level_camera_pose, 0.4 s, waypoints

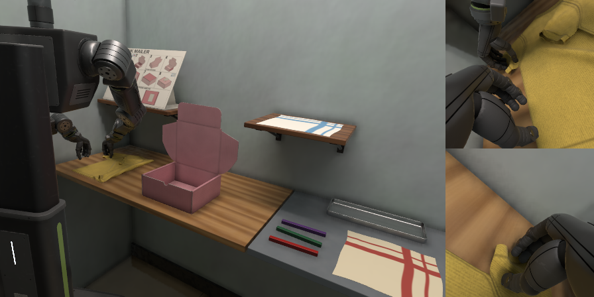R -576 514 1432, -3 100 2, -83 -3 56, 23, tips 13 20 105, 17 55 105, 3 55 105, -11 53 103, -23 57 92. L -619 462 1254, 0 100 0, -28 0 -96, 30, tips 13 -18 104, 18 -61 105, 3 -61 105, -11 -61 102, -23 -62 92. Base. Camera 528, 2 29 96, 100 -7 0
R356629608497600502417497556023t500500500i500500500m500500500r500500500l500500500 L345616563500600500472500404030t500500500i500500500m500500500r500500500l500500500 B500500500

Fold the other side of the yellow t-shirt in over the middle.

R358629607498600502417497556007t500509500i500492500m500492500r500490499l500492500 L345616564500600500472500404030
